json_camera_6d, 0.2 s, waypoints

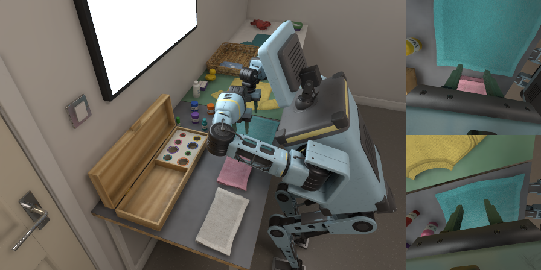R 258 -134 1448, 15 79 59, 92 11 -37, 48. L 188 -22 1315, 15 79 60, 92 10 -37, 48. Base. Camera 899, -2 -77 -64
{"right": {"position": [0.258, -0.134, 1.448], "rotation": [0.357, -0.602, 0.714, 0.923, 0.107, -0.371], "gripper": 0.048}, "left": {"position": [0.188, -0.022, 1.315], "rotation": [0.351, -0.609, 0.712, 0.924, 0.101, -0.370], "gripper": 0.048}, "base": [0.000, 0.000, 0.000]}

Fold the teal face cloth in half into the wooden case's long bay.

{"right": {"position": [0.278, -0.126, 1.453], "rotation": [0.358, -0.602, 0.713, 0.931, 0.171, -0.323], "gripper": 0.048}, "left": {"position": [0.210, -0.014, 1.320], "rotation": [0.348, -0.611, 0.711, 0.935, 0.169, -0.312], "gripper": 0.048}, "base": [0.000, 0.000, 0.000]}
